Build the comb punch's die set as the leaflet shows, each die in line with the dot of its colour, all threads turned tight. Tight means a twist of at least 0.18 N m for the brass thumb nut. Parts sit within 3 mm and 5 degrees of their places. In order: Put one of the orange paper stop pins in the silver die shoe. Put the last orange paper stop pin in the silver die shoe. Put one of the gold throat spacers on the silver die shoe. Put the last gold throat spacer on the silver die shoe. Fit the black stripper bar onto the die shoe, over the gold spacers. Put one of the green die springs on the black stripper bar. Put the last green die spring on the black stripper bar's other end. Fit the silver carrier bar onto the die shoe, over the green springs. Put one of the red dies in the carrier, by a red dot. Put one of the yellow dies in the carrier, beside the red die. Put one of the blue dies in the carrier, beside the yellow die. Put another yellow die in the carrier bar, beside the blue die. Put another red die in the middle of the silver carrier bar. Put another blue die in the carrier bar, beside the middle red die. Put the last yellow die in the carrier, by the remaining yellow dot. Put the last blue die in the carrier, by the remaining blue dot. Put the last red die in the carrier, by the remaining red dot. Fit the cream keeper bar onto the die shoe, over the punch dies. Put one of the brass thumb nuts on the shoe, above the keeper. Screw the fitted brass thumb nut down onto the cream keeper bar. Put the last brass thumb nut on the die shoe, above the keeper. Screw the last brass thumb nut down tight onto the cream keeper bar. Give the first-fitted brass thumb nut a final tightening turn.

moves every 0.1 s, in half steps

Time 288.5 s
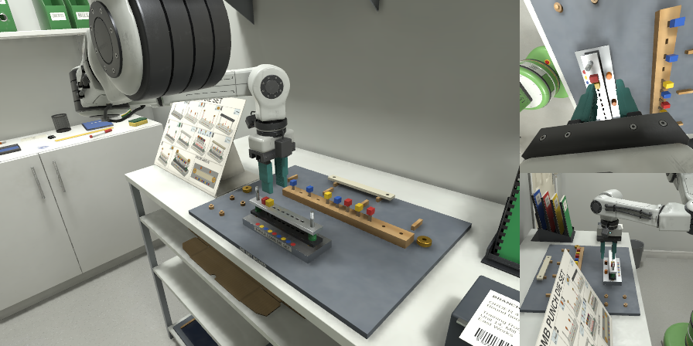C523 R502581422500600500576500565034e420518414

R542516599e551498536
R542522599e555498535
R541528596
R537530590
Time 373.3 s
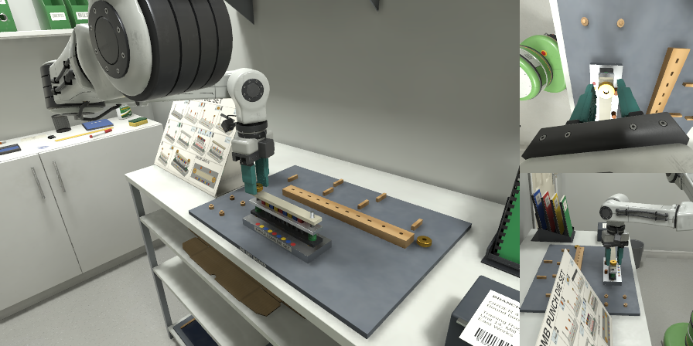C523 R491582424500600500551500586037e411515407

R500500500500394500500e501528492
R500500500500394500500
R500500500500396500500
R500500500500396500500
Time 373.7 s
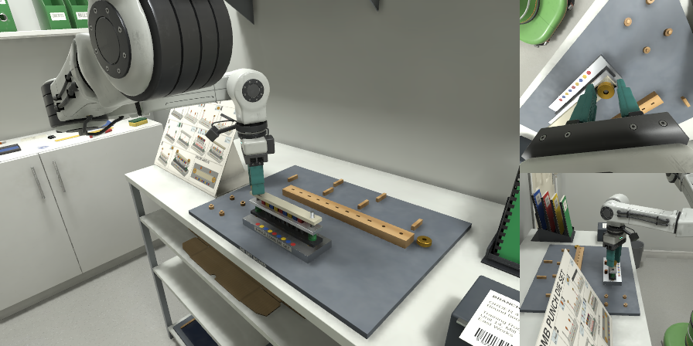C523 R491583424500600500476500597037e411522404

R501498498500396500500
R501500498500396500500e506534489
R500500500500396500500
R500500500500394500500e506530489
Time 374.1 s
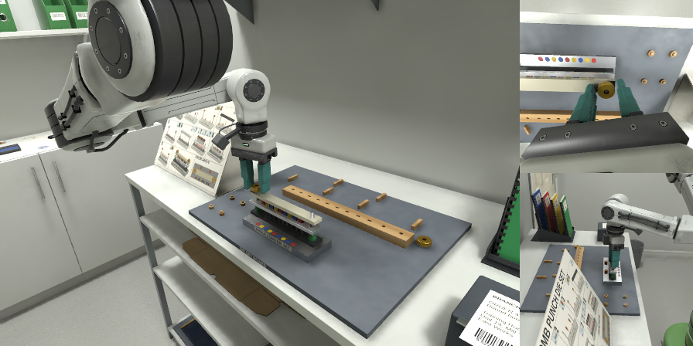C523 R491583424500600500414500552037e412530401

R500498500500394500500e503506499
R500500500500396500500e502500501
R500500500500396500500e499496502
R501500498498396499500e501510496
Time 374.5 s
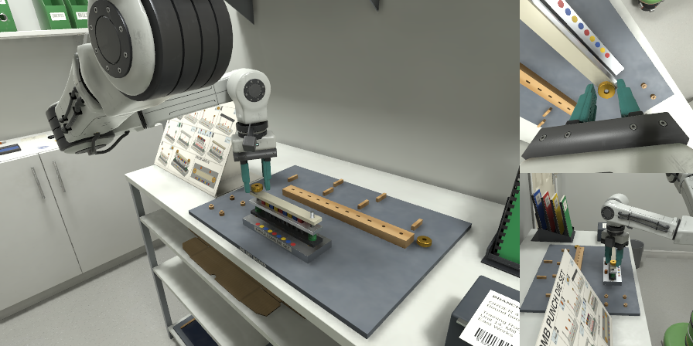C523 R491582424500600500403500476037e412532401

R500498500500396500500e499498502
R500500500500394500500e501504498
R500500500500396500500e497496501
R500500500500396500500e499506497
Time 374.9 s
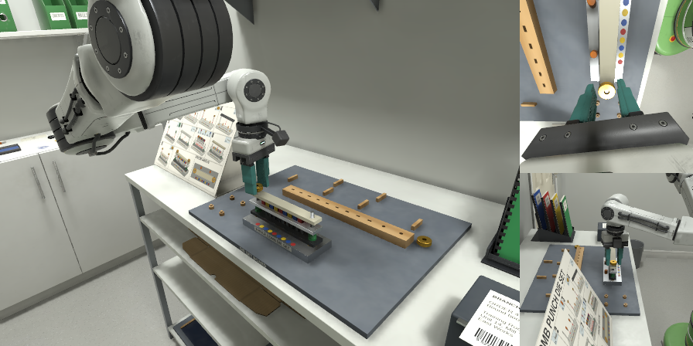C523 R491583424500600500447500415037e412532401

R500498500500396500463
R501498498500394500500e508540484
R500500500500410500500
R500500500500486500500
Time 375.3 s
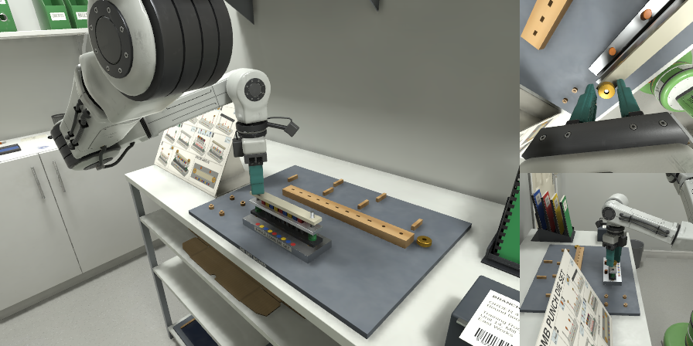C523 R491582424500600500511499401034e414539398

R500500500502566501500e491470512
R500500500500604500500
R500500500500612500500e487452517
R500500500500614500500
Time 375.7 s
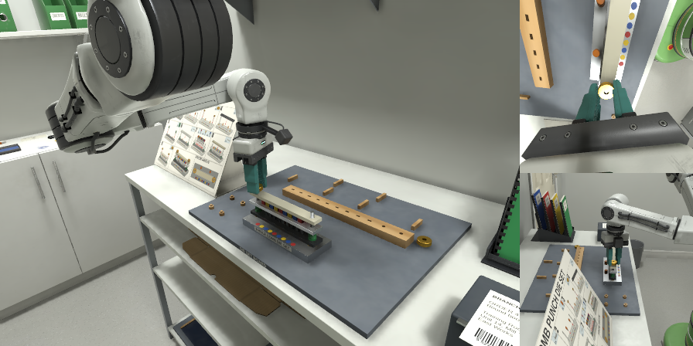C523 R491583423500600500440500420025e412531401

R499500502500614500500
R499500502500614500500e494454517
R499500502500612500500
R499500502500612500500
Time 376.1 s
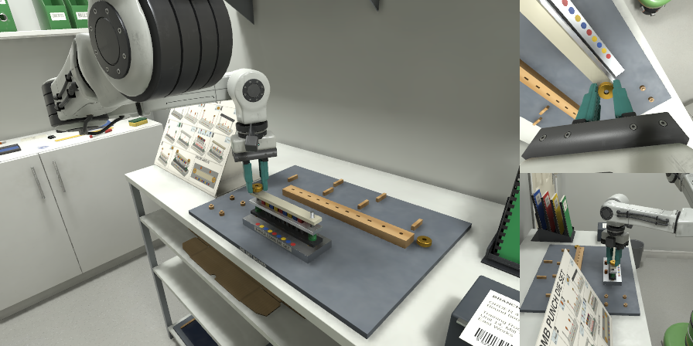C523 R491583423500600500400500491025e411522404

R499500502500614500500e500462513
R499500502500614500500
R499500502500612500500e501458513
R501500503500612500500
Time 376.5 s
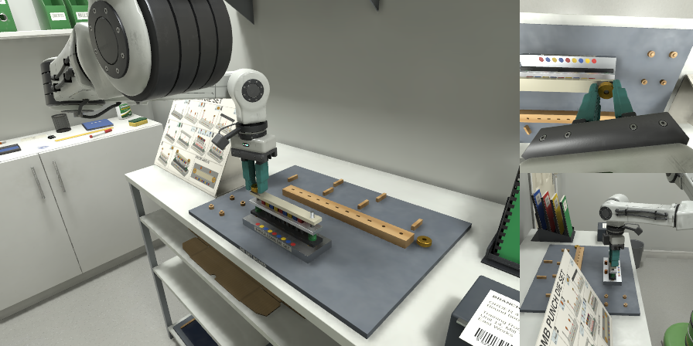C523 R491583423500600500427500568025e411514407

R502500501500612500500
R502500501500612500500
R502500501500614500500e504464512
R502500501500614500500
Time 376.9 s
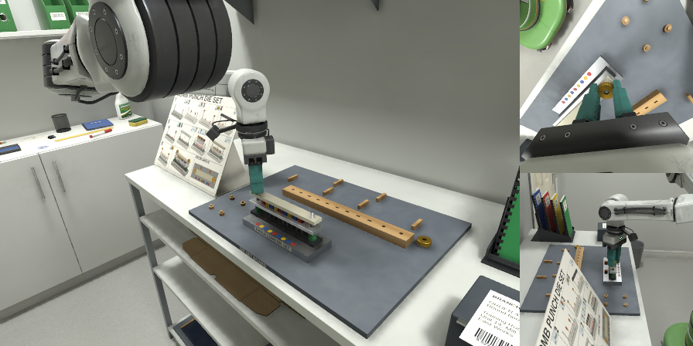C523 R491583423500600500502500600025e412507409

R502500501500612500500
R502500501500612500500
R500500500500612500500e508474507
R500500500500614500500
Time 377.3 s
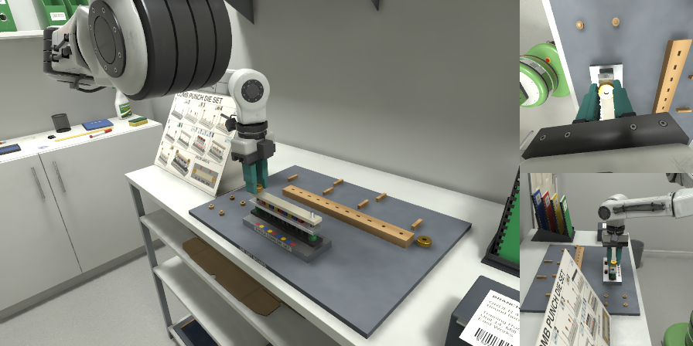C523 R491583424500600500575500566025e413502411

R500500500500614500500e498502499
R500500500500612500500
R500500500500612500500
R501500498500612500500e498500499
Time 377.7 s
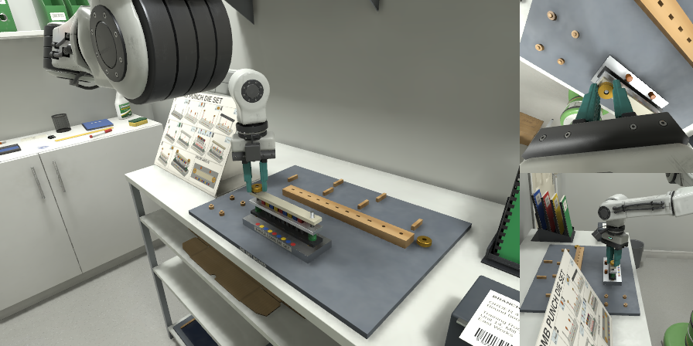C523 R491583424500600500599500488025e413500411

R500500500500612500512e495512496
R500500500500612500500
R500500500500604500500
R500500500500566500500
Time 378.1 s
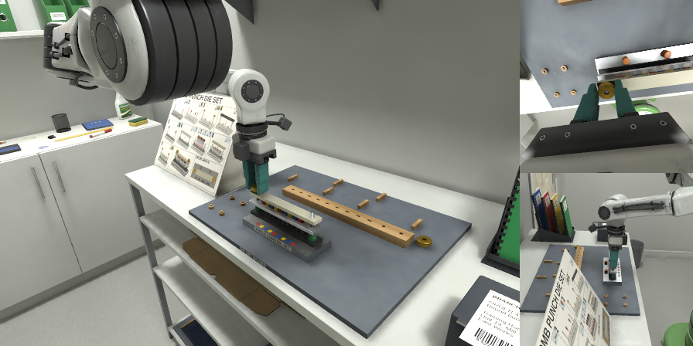C523 R491583424500600500563500422034e413500411

R500498500500524500500
R500498500500504500500
hold
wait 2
R500500500500454500500
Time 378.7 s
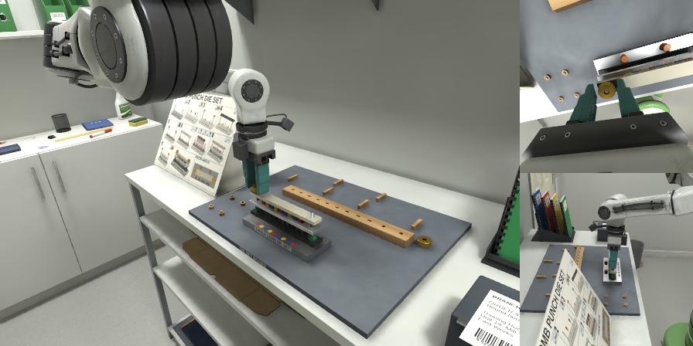C523 R491583424500600500559500419037e413500411

R500500500500408500500
R501500498500390500500
R501500498500388500500e498524495
R498500499500388500500
